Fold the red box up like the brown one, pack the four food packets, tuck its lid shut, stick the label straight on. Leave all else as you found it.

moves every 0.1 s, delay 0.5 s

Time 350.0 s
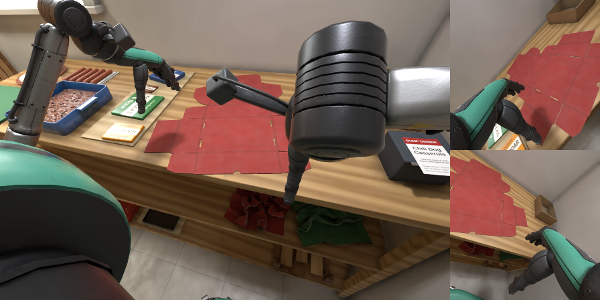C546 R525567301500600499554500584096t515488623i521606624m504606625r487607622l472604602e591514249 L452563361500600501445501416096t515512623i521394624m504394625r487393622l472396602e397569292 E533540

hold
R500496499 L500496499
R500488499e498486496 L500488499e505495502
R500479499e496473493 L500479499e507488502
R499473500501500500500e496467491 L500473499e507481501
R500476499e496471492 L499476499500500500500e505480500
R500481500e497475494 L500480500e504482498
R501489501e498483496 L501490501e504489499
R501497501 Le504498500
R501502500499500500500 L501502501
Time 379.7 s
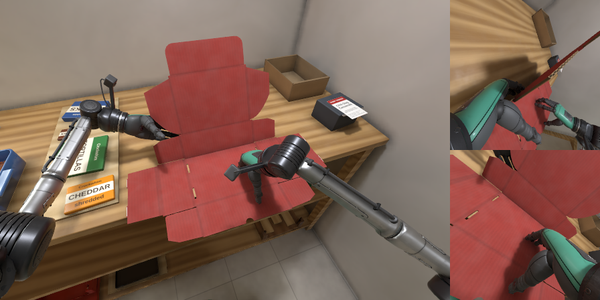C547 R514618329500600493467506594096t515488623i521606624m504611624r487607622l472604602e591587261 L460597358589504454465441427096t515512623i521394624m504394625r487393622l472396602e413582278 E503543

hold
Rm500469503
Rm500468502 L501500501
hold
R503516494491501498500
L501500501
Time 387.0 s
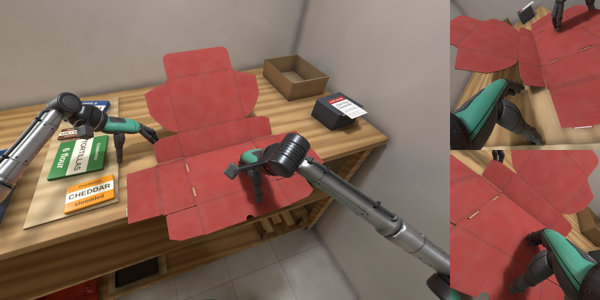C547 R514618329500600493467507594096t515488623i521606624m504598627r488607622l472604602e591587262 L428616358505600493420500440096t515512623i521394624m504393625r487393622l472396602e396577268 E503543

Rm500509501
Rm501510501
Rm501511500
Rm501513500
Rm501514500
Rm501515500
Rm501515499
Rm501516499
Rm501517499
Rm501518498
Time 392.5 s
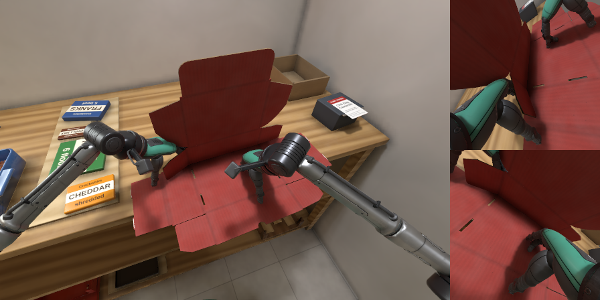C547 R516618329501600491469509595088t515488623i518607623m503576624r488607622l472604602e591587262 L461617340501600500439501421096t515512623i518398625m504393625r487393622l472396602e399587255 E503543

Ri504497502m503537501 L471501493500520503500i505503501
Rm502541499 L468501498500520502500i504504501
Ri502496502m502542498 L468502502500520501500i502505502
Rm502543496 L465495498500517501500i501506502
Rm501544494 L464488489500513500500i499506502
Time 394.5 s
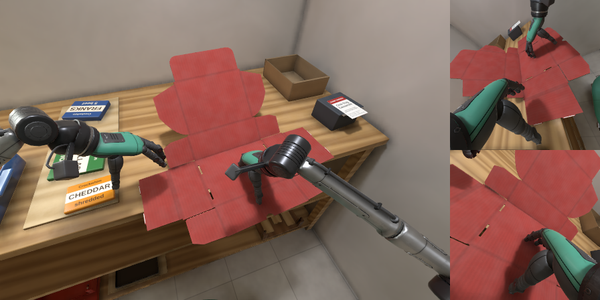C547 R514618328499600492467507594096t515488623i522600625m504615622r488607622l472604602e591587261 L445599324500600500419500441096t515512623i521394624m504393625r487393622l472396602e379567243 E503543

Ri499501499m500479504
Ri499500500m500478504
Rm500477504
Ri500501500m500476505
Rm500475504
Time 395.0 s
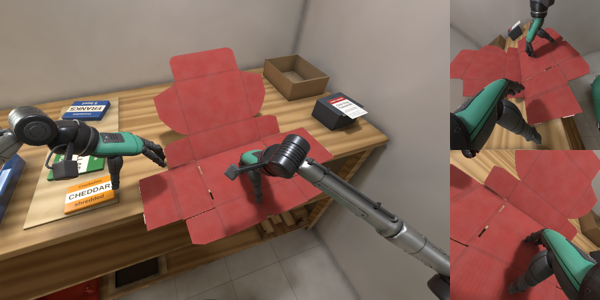C547 R514618329499600492467507594096t515488623i520597626m504612624r488607622l472604602e591587261 L445599324500600500419500441096t515512623i521394624m504393625r487393622l472396602e379567243 E503543

Ri500501500m500474504
Ri501504499m499473504
Ri501506498
Ri501506498m499472504
Ri500504499m499471504
hold
Ri500501500m499470503
Rm499470503
Rm499469503
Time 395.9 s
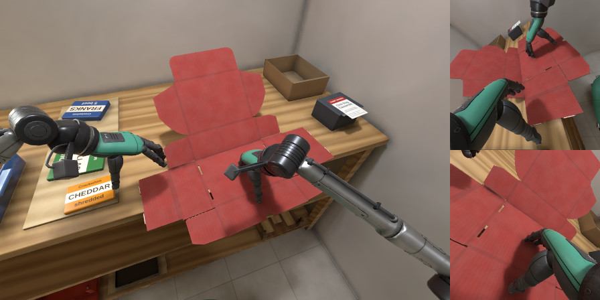C547 R514618329500600493467507594096t515488623i521603625m505610624r488607622l472604602e591587261 L445599324500600500419500441096t515512623i521394624m504393625r487393622l472396602e379567243 E503543

Rm499469502
Rm499468502
hold
hold
Rm500477502
Rm500482502
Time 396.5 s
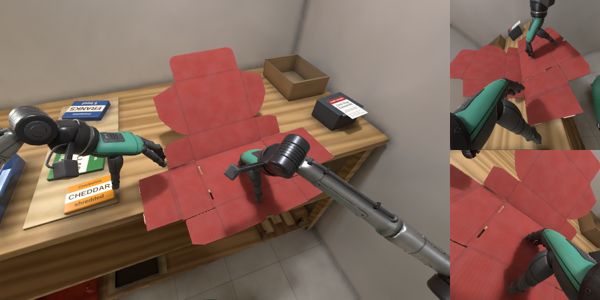C547 R514618329500600493467506594096t515488623i521606624m504609625r488607622l472604602e591587261 L445599324500600500419500441096t515512623i521394624m504393625r487393622l472396602e379567243 E503543

Rm500484502
Rm500486503
Rm500488503
Rm501490503
Rm501491503
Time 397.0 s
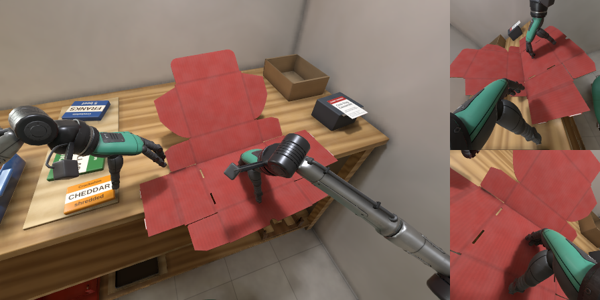C547 R514618329500600493467507594096t515488623i521606624m503597626r488607622l472604602e591587262 L445599324500600500419500441096t515512623i521394624m504393625r487393622l472396602e379567243 E503543

Rm501493503
Rm500494503
Rm500496503
Rm500497502
Rm501498502
Rm501500502
Rm501501502
Rm501502502
Rm500503502
Rm500504502
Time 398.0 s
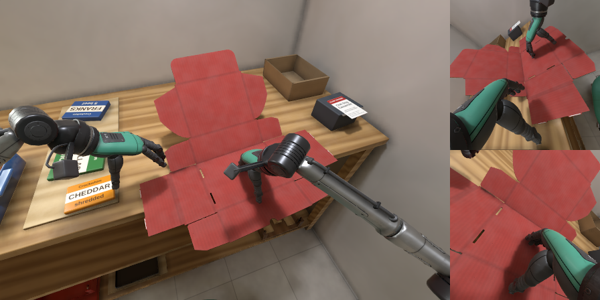C547 R514618329500600493468507594096t515488623i521606624m504599626r488607622l472604602e591587262 L445599324500600500419500441096t515512623i521394624m504393625r487393622l472396602e379567243 E503543

Rm500505502
Rm501506502
Rm501506502
Rm501507501
Rm501508501
Rm501509501
Rm501510501
hold
Rm501511500
Rm501512500
Rm501512500
Rm501513500
Rm501513499
Rm501514499
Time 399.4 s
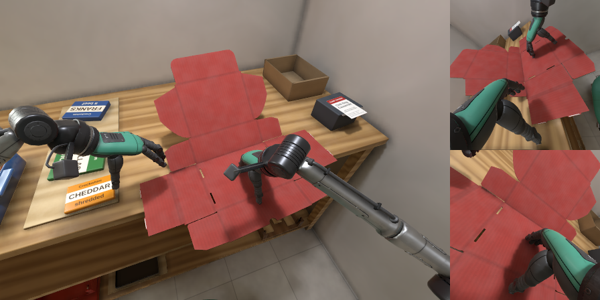C547 R514618329500600492468507594096t515488623i521606624m504603626r488607622l472604602e591587262 L445599324500600500419500441096t515512623i521394624m504393625r487393622l472396602e379567244 E503543

Rm501515499
hold
Rm501515498
R501506502494500499500t500510501i500495501m501500500r500495500l500497502
R499483504498499500500i500490502m500492500r500489500l500492504
R497469506500499501500t500509501i500493501m500489500r500489500l500492504
R498473504i500495500r500495500l500497501
Ri500497499r500497500l501500500
Rt500505501i500499500m500501500l500499501
R500500500500500500500t500501500i500499500m500500499
Rl500498501
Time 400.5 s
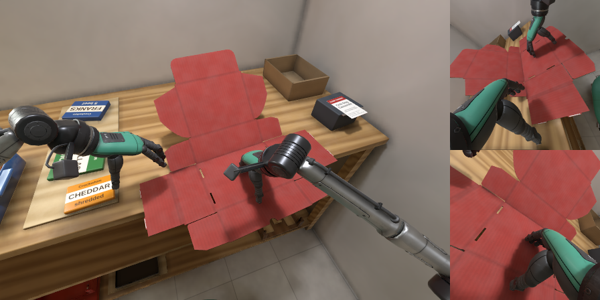C547 R514613328500600493467507594088t515497624i521599626m504600626r488599622l472599605e590586263 L445599323500600500419500441096t515512623i521394624m504393625r487393622l472396602e379567242 E503543

R498501501t500495500i500501500m500502500r500503500l500501499 L498500501
R484502505499501500500t500490500i500504501m500508501r500508500l500507497 L485495504498499499500
R468504509499503500500t500488499i500510499m500512501r500509500 L470490508496497498500
R456505512498503500500m500509500r500507500 L466490515490493495500
R455507513498503500500i500505498r500505500l499506497 L473494519483489491500
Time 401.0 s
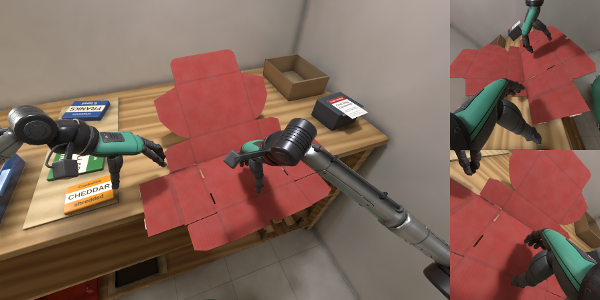C547 R514609329500600492467507594079t515501625i521595625m504595625r488595622l472596607e590585264 L445599324500600500419500441096t515512623i521394624m504393625r487393622l472396602e379567243 E503543

R464509514499503500500 L485497521479486489500
R475511513500502500500 L493500520478486489500
R486512513l500501499 L497502518479486489500
R492513512 L497502517479486489500
R494509512500501500500 L497503517479485489500
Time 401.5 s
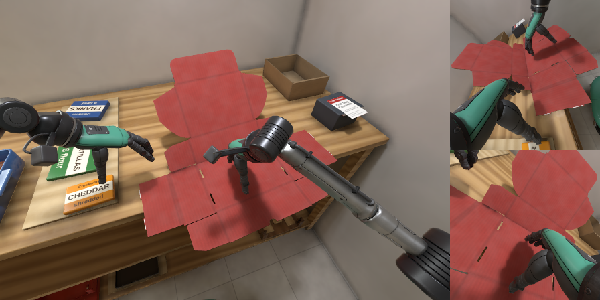C547 R501611332499600490470509595096t515488623i521603625m504606626r488604622l472600604e576587272 L435596327505599491423498436096t515512623i521394624m504393625r487393622l472396602e379565245 E503543

R493504512500503500500l501500500 L497504517479485489500
R493500513500504501500l501499501e491495508 L498505517479485489500
R493500512500504501500 L498505516480486489500
R494500512500503500500l500501500 L499505516480486489500
R494499510501503500500 L498505516479485489500
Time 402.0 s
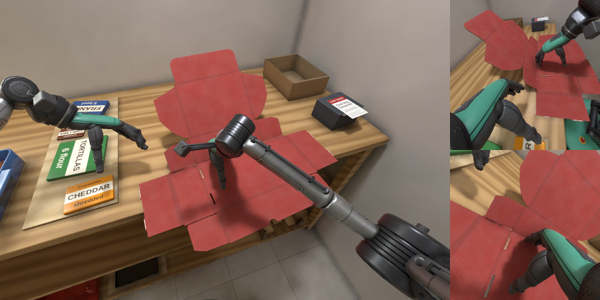C547 R491616339500599489472510596096t515488623i521601626m504606625r488607622l472604602e567587275 L432596335531586460439485422096t515512623i521394624m504393625r487393622l472396602e385570258 E503543

R502494502501502500500 L498506515479485489500
R512488491 L498506514479486489500
R529488483500498500500 L499505514479486489500
R541492481500496500500 L500504514479486489500
R550497480499494500500 L500505514479485489500
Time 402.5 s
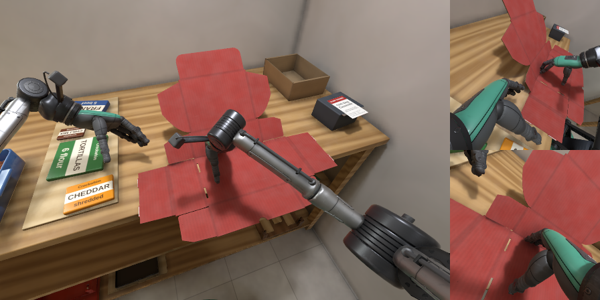C547 R488617344499599489478511597096t515488623i521601626m504606625r488607622l472604603e563585278 L432597342556562445454468417096t515512623i521394624m504393625r487393622l472396602e391572266 E503543

R552498480499493500500 L500505513480485489500
R553498480499493500500 L499505513480485489500
R551498481500493499500e548490473 L499505512480486490500
R535498487 L500503508486491493500
R515499494499498500500
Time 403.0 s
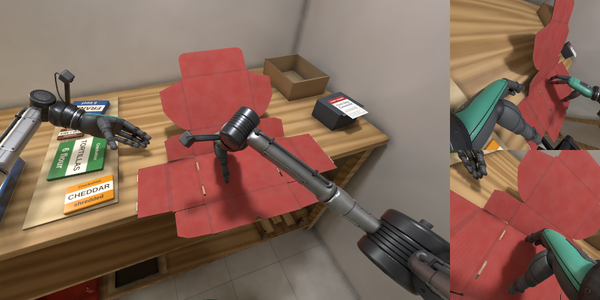C547 R499613339499599490476509597096t515488623i521601626m504606625r488607622l472604603e576586272 L432598351581524446466444424096t515512623i521394624m504393625r487393622l472396602e400572276 E503543

R502500499
hold
hold
L500500500
hold
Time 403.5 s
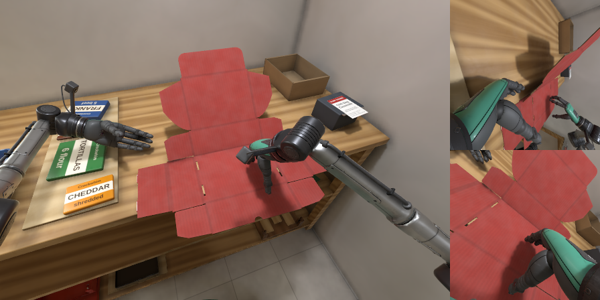C547 R521612331500600490467509594096t515488623i521601626m504606625r488607622l472604603e594583262 L432599357592495462470428437096t515512623i521394624m504393625r487393622l472396602e403572279 E503543

hold
hold
hold
hold
hold
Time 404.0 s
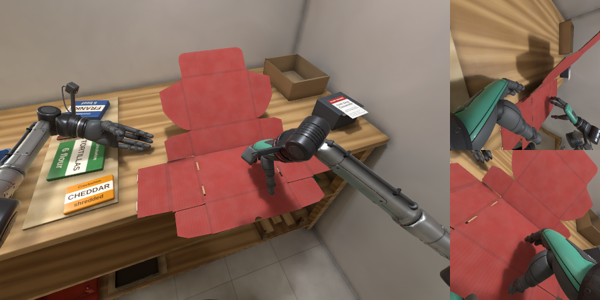C547 R521612331500599489466510594096t515488623i521601626m504606625r488607622l472604603e594583262 L432599357592495462470428437096t515512623i521394624m504393625r487393622l472396602e403572279 E503543

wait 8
R500504499 L518500506500501500500
R499508499499501499500 L535501513499502500500
R500511498499502499500 L547501517499503500500
R500510499499502499500 L546502517499503500500
R500511498499502500500 L543500514
R499510498499502500500 L538499512
R499510497499502499500 L535498510
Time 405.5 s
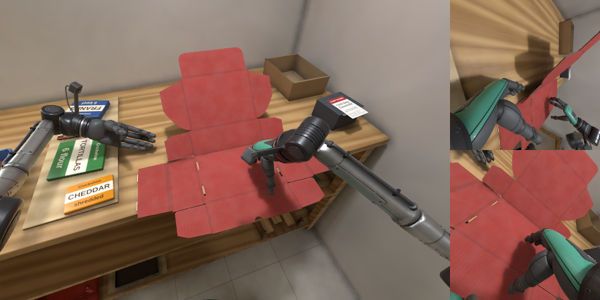C547 R521613331500599489467511594096t515488623i521602626m504606625r488607622l472604603e594584262 L439599359592495460469428438096t515512623i521394624m504393625r487393622l472396602e407573281 E503543

R499513497498502499500 L533497509501500500500
L525491505504501501500
R500512498 L515485499508502501500
L508485492512504500500e487510487
Rm501500502 L506489487515505500500
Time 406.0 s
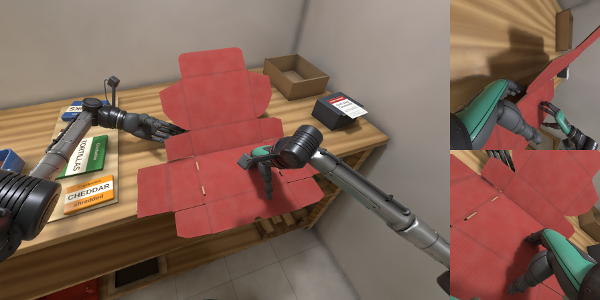C547 R521617331500599488470511595096t515488623i521602626m504606625r488607622l472604603e593585261 L457600366590494458467428439096t515512623i521394624m504393625r487393622l472396602e416572288 E503543

L505493485516506500500
Rm501500503 L506495484516507500500i501501500
L506496485515509499500
Rm502501503 L504497485514510499500
R501512498495499499500 L503498485514511499500
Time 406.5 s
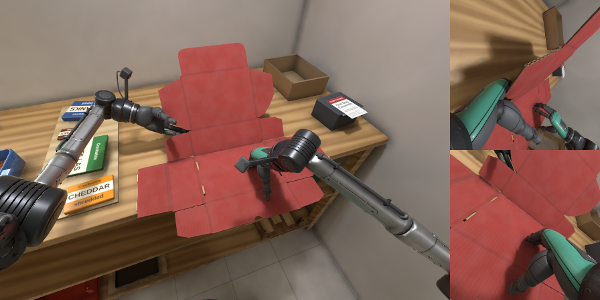C547 R520618331500600491472509595096t515488623i521602625m503606624r488607622l472604603e593586261 L467594364588503453465437430096t515512623i521394624m504393625r487393622l472396602e416576285 E503543

R501513497496499500500 L503499486513512499500i501503501
R501514496498500500500 L504500486513513500500m500502501
R501514496499500501500 L504501487512514501500
R501515497499499501500 L504503487513516502500i501505502
R501514497499499501500m502501501 L504504488513518503500
